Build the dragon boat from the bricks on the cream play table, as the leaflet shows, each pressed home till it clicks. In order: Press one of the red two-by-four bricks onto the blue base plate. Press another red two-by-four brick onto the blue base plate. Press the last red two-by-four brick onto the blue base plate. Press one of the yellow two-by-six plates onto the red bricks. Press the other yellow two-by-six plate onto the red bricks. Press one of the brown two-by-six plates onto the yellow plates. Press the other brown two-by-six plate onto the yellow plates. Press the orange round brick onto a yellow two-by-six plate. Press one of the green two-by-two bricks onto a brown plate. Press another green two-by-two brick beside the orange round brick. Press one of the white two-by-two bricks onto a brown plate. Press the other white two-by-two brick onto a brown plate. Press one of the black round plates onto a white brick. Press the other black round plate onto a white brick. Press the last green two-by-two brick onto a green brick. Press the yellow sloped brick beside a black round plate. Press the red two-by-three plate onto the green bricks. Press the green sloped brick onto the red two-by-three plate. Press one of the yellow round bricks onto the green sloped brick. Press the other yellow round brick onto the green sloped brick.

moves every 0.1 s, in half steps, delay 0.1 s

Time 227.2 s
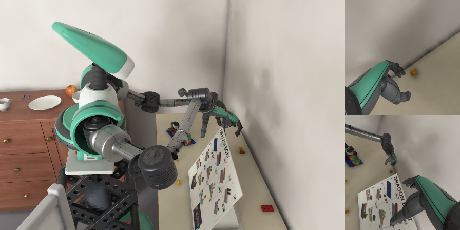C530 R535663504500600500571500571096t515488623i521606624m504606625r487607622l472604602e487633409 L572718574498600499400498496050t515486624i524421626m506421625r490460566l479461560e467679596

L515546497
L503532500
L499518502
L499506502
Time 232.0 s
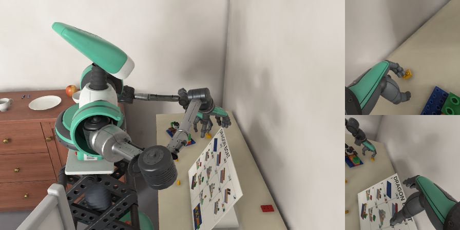C530 R535663504500600500571500571096t515488623i521606624m504606625r487607622l472604602e487633409 L536733609500600499400500501049t515486624i523422625m506421625r490460566l479461560e428682625

L500478500
L500486500
hold
hold
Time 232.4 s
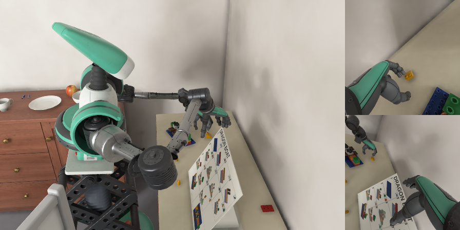C530 R535663504500600500571500571096t515488623i521606624m504606625r487607622l472604602e487633409 L536730609500600499400500501050t515486624i524420625m506421625r490460566l479461560e429681625

hold
L501496498500496500500
L504492498500488500500
L508494496500480500500
L508498496500474500500
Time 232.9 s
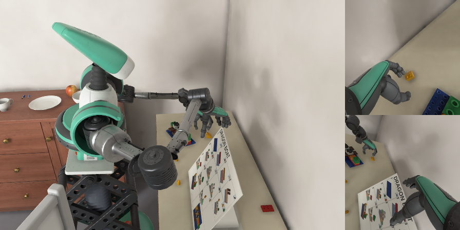C530 R535663504500600500571500571096t515488623i521606624m504606625r487607622l472604602e487633409 L537729609500600499400500495050t515486624i524420625m506421626r490460566l479461560e430682624

L510500498500468500500
L508502496500464500500
L507502498502464501500
L506500499503464500500
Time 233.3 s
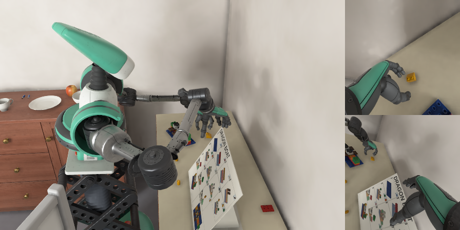C530 R535663504500600500571500571096t515488623i521606624m504606625r487607622l472604602e487633409 L539729608500600499403499474050t515486624i524420625m506421626r490460566l479461560e432685621

L506500499501462498500
L505502497500462500500
L505502497502464501500
L504502498502464501500
